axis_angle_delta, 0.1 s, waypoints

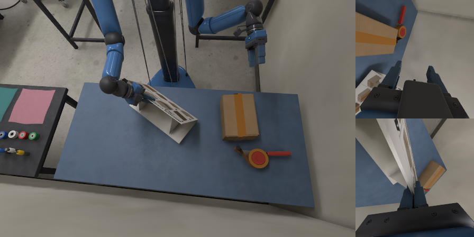R 551 45 284, -10 64 -76, -73 47 49, 7. L 393 528 405, 86 18 -47, 44 17 88, 65. Base. Camera 921 261 1067, -34 -9 -94, -9 99 -6

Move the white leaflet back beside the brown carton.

right position: -2.7 4.9 0.0; rotation: 0.00 0.03 1.00 14.8; gripper: 0.0
left position: -0.1 0.0 -0.1; rotation: -0.97 -0.26 -0.02 0.2
base: 0.0 0.1 0.0
